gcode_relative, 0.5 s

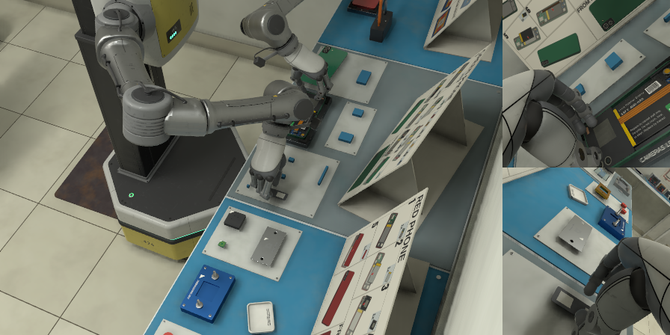R 588 -376 22, 0 -4 -100, -2 -100 4, 10, tips 17 32 122, 18 69 124, 7 47 80, -11 44 71. L 562 -52 48, 0 13 -99, -100 -1 0, 25, tips 15 -30 134, 26 -71 135, 7 -72 135, -11 -43 71. Camera 1024 -1226 1292, -31 55 -78, 91 42 -7

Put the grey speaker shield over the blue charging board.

T1 G91 G1 X0.1 Y-0.1 Z0.0 A0.0 B0.0 C0.0 S9.3
T2 G91 G1 X-5.8 Y55.9 Z6.2 A-2.9 B-0.1 C-2.5 S65.2
T2 M100 (thumb) -3.5 17.2 0.1
T2 M100 (index) 0.0 -18.0 0.1
T2 M100 (middle) 0.0 -17.0 0.0
